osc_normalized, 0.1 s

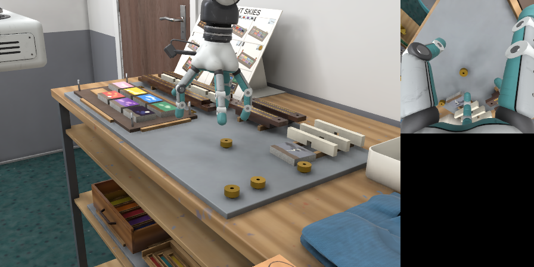R 487 -140 92, -9 2 -100, 99 -12 -9, 131, tips 0 -74 147, 112 -36 130, 43 59 147, -43 59 147, -112 -37 130. Base. Camera -13 -855 369, 52 78 -36, 83 -55 0

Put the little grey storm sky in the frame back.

[0.034, -0.158, 0.001, 0.000, 0.025, 0.023, -0.91, 0.000, -0.010, 0.005, 0.004, -0.006, -0.003, 0.013, 0.012, 0.006, -0.013, 0.018, 0.006, 0.000, 0.000, 0.000, 0.000, 0.000, 0.000]
